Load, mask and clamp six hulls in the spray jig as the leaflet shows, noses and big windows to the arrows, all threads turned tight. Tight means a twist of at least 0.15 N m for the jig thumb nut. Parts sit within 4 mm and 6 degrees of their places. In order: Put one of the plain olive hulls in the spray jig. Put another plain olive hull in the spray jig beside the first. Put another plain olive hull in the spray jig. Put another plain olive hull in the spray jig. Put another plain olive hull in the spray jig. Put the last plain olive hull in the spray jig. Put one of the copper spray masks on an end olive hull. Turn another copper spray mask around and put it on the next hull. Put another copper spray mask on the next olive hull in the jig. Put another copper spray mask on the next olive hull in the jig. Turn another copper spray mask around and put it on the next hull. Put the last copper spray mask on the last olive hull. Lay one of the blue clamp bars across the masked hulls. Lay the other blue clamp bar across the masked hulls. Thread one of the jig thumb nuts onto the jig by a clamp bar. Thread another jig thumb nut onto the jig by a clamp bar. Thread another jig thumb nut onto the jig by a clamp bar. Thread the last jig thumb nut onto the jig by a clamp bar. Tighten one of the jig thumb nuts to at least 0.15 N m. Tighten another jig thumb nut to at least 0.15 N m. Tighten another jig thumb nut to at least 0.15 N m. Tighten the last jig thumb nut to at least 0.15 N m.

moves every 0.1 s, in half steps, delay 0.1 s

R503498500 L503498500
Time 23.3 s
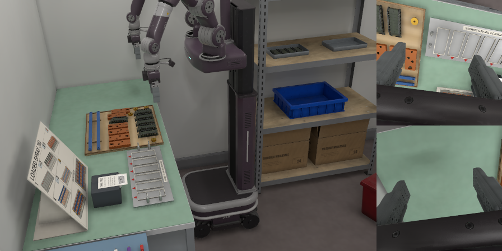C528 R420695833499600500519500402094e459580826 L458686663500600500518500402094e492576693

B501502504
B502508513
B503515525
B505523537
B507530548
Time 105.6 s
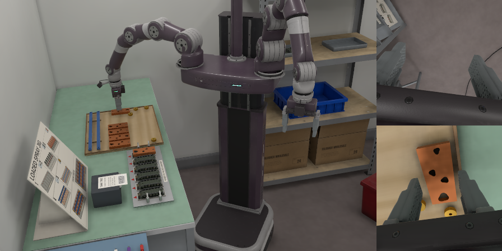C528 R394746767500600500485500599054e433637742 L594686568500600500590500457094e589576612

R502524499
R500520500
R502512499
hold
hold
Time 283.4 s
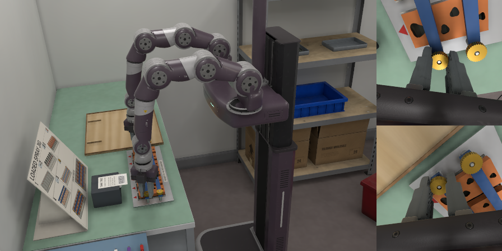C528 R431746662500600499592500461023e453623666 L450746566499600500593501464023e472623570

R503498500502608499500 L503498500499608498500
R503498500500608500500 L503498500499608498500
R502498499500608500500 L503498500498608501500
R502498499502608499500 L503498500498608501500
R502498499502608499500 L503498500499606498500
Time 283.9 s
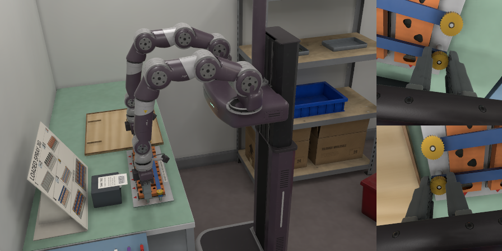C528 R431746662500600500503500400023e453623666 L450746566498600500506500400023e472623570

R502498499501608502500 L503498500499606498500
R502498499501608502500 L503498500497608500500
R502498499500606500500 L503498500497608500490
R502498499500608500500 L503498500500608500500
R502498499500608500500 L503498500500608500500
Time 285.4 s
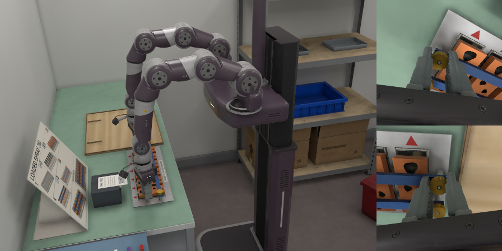C528 R432747662501600500460501592023e454623666 L450747566499600500457500590023e472623570

hold
R500496500498454501510 L503496500500454500510
R500496500498408501500 L503496500501408502500
R502498499500392500500 L503496500501392502500
R503500500500392500500 L502500499500392500500
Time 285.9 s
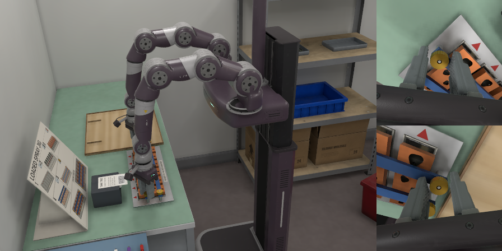C528 R431746662500600499424501565033e454623666 L450746566499600500422499563033e473623570

R503500500498392501500 L500500500500392500500
R500498500498392501500 L501498502500392500500
R503498500500392500500 L503498500501392502500
R503498500500392500500 L503498500501392502500
R503498500498392501500 L500498500503392500500
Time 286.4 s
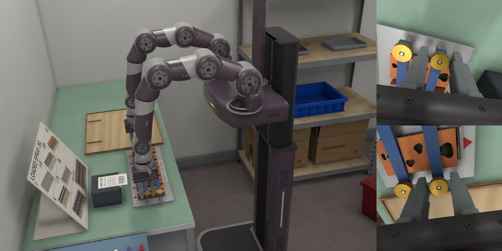C528 R431746662500600500405500468033e454623666 L450746566499600499406499465033e473623571

R503498500498394501500 L500498500503392500500
R501498502500392500500 L503498500500392500500
R500498500500392500500 L503498500500392500500
R503498500500392500500 L503498500501392502500
R503498500500392500500 L503498500501392502500
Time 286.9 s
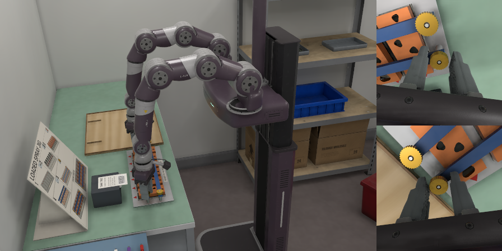C528 R431746662500600500479500402033e454623666 L450746566499600499482499402033e473623571

R502498499500392500500 L503498500502392499500
R502498499500392500500 L500498500502392499500
R501498502500392500500 L500498500501392502500
R501498502498394501500 L503498500501394502500
R503498500498394501500 L503498500501394502500
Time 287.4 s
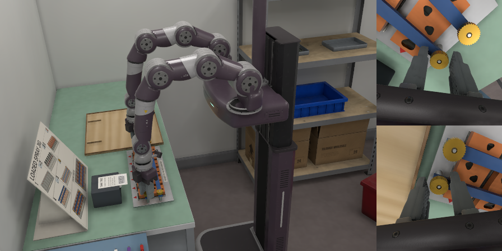C528 R431746662500600500573500432033e455623666 L450746566499600499576501435033e473623571

R503498500500392500500 L503498500500392500500
R502498499500392500500 L503498500500392500500
R503500500500392500500 L501500502501392502500
R503498500500392500500 L501500502501392502500
R503498500500392500500 L503498500501392502500
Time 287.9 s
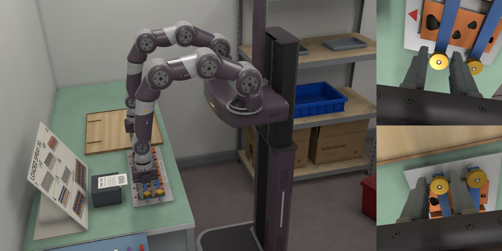C528 R431746662500600500596500528033e455624666 L450747566499600499595501532033e473623571

R501498502498392501500 L502496499501392502500
R501498502498392501500 L502498499501392502500
R503498500500392500500 L503498500500394500500
R502498499500400500483 L501498502500400500482
R500498500498440501500 L501498502501438502500
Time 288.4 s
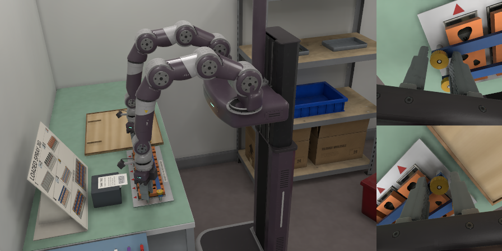C528 R431746662500600500525500597033e455624666 L450746566499600499522501597033e474623571

R501498502500488500500 L503498500500488500500
R502498499500544500500 L503498500500544500500
R502498499500588500500 L503498500500588500500
R502498499500606500500 L503498500499606498500
R502498499500608500490 L503498500499608498490
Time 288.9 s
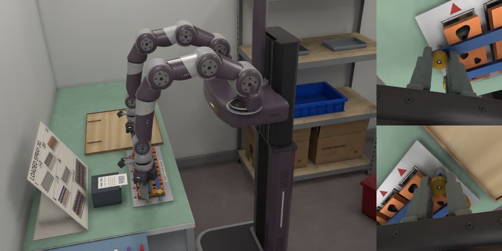C528 R431746662500600499550500587023e455624666 L450746566499600500548501588023e474623571

R502498499502608499500 L503498500500608500500
R502498499502610499500 L503498500500608500500
R502498499500610500500 L503498500500608500500
R502498499500608500500 L503498500499606498500
R502498499502608499500 L503498500497606500500
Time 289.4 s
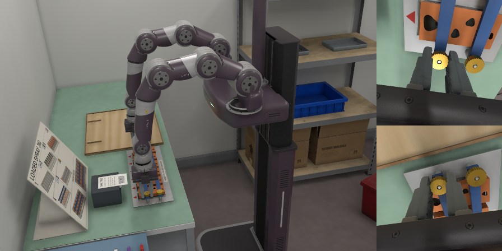C528 R431746662500600499600500491023e455624667 L450746566499600500600501494023e474624571

R502498499502608499500 L503498500500608500500
R502498499500608500500 L503498500500608500500
R502498499500610500500 L503498500499608498500
R502498499500608500500 L503498500499608498500
R502498499500608500500 L503498500497608500500
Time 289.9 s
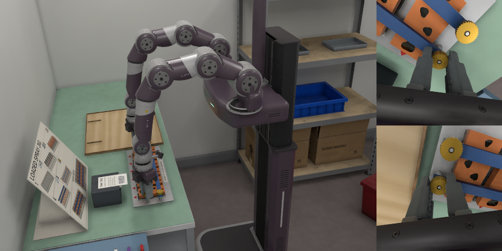C528 R431746662500600499543499410023e455624667 L450746566499600500546500411023e474624571

R502498499502608499500 L503498500497608500500
R502498499502608499500 L503498500499608498500
R502498499501608502500 L503498500499608498500
R502498499501608502500 L503498500500608500500
R502498499500608500500 L503498500500608500500
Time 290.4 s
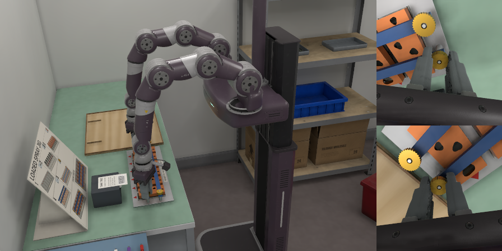C528 R431746662500600500453500412023e455624666 L450746566499600500456499410023e474624571

R502498499500608500500 L503498500497608500500
R502498499500608500500 L503498500497608500500
R502498499500608500500 L503498500500608500500
R502498499502608499500 L503498500500608500500
R502496499502608499500 L503498500498608501500
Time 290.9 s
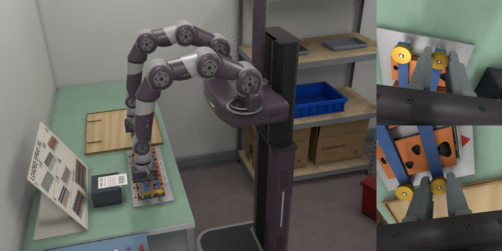C528 R431747662500600500400500496023e455624666 L450746566499600500400499492023e474624571

R502496499500606500500 L503496500497608500500
R502496499500608500500 L503496500499608498500
R502496499500608500500 L503496500500608500500
R502496499500600500500 L503496500500600500500
R502496499500562500500 L503496500500562500500
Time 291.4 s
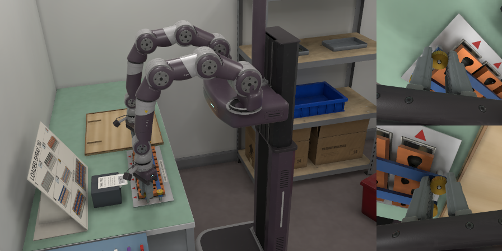C528 R431747662500600500444501583023e455624666 L450747566499600500441500581023e474624571

hold
hold
R502496499500500500500 L503496500500500500500
hold
hold
R502496499500462500510 L503496500500458500510
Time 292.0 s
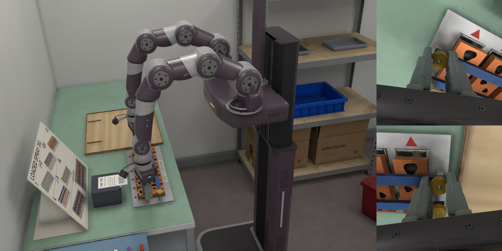C528 R431747662500600499460501592023e455624667 L450747566499600500457500590023e474624571

R502496499500426500500 L503496500500414500500
R502498499498414501500 L502498499500400500500
R501500502498414501500 L500500500501400502500
R501498502500414500500 L501500502501400502500
R501498502500414500500 L503498500500400500500
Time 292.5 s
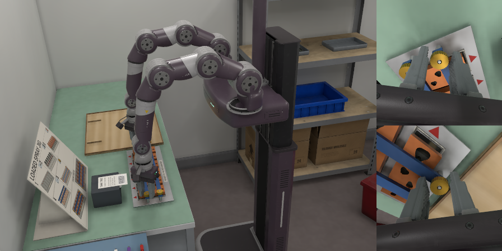C528 R431746662500600500411500546033e455624666 L450746566499600500405499532033e474624571

R503498500498414501500 L503498500500400500500
R503498500498416501500 L502498499501400502500
R503498500500414500500 L500498500501398502500
R502498499500414500500 L501498502502398499500
R502498499500414500500 L503498500502400499500
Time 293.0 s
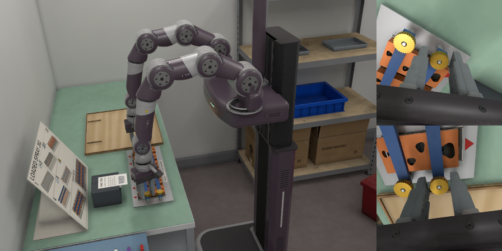C528 R431746662500600500409500458033e455624666 L450746566499600499427499432033e474624571

R503498500500414500500 L502498499501400502500
R503498500500416500500 L500498500501400502500
R501498502500416500500 L501498502500400500500
R501498502498414501500 L503498500500400500500
R503498500497414500500 L503498500501400502500
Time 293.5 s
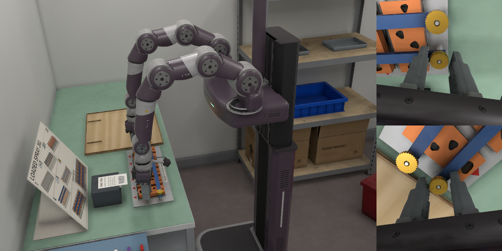C528 R431746662500600500469500405033e455624666 L450746566499600499513499401033e474624571

R503498500500414500500 L503498500501398502500
R500498500500414500500 L503498500501398502500
R500498500500414500500 L500498500501400502500
R503498500500416500500 L500498500502400499500
R503498500500416500500 L503498500502400499500
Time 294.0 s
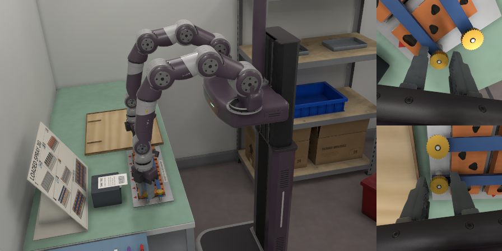C528 R431746662500600500542500409033e456624667 L450746566499600499585501447033e475624571

R502498499498420501483 L503498500501406502483
R502498499498450501500 L503498500501442502500
R501498502500490500500 L503498500500488500500
R503498500500532500500 L503498500500538500500
R503498500500564500500 L503498500500576500500
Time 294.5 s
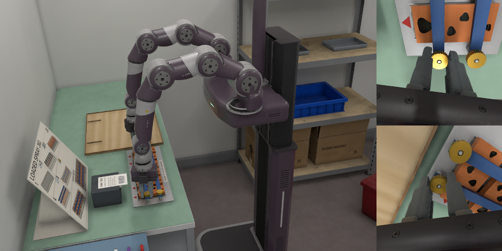C528 R431746662500600499575499433023e456624667 L450746566499600500600501492023e475624571

R503498500502578499500 L503498500497592500500
R503498500502578499490 L503498500497594500490
R503498500500578500500 L503498500500592500500
R503498500500578500500 L503498500500592500500
R503498500500578500500 L503498500499594498500
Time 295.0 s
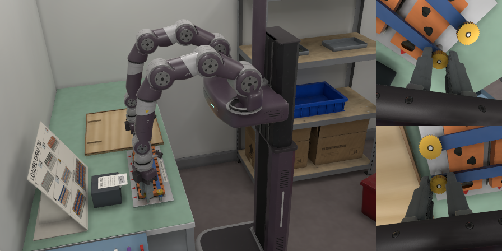C528 R431746662500600499504499400023e456624667 L450746566499600500552500414023e475624571

R504498499500578500500 L503498500499594498500
R504498499502578499500 L503498500499594498500
R504498499502578499500 L503498500497592500500
R503498498500578500500 L503498500498592501500
R503498498500578500500 L503498500500594500500
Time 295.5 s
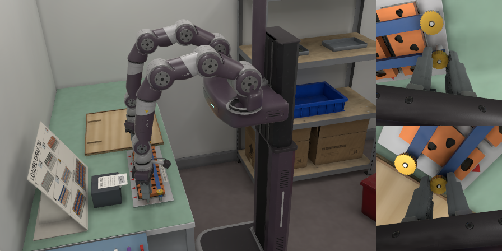C528 R431746662500600500440500420023e456624667 L450746566499600499474499403023e475624571

R503498498500578500500 L503498500500594500500
R503498498500578500500 L503498500498594501500
R503498498500578500500 L503498500497594500500
R503498498500578500500 L503498500497594500500
R502498499500578500500 L503498500500594500500
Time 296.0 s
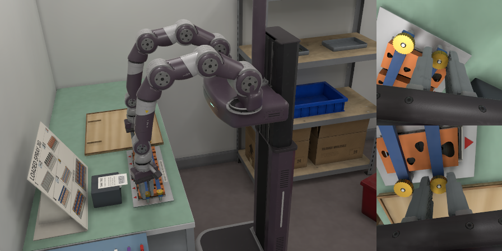C528 R431746663500600500402500482023e456624667 L450746566499600499408499460023e475624571

R500498497502578499500 L503498500500594500500
R502498499502578499500 L503498500500594500500
R500498500500578500500 L503498500500594500500
R501498502500580500500 L503498500498594501500
R503498500501574502500 L503498500498588501500
